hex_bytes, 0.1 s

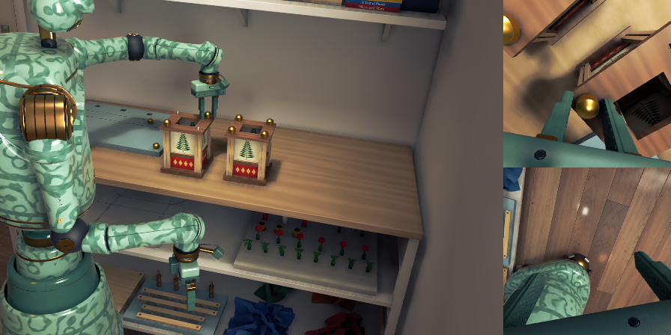R -121 945 1041, 0 100 0, 29 0 -96, 110. L -114 654 1621, 0 100 0, -88 0 -48, 35. Base. Camera 1625, 3 47 88, 100 -6 0

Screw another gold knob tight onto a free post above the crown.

8008008008008008000008088068017F57FE55DAF8800800800
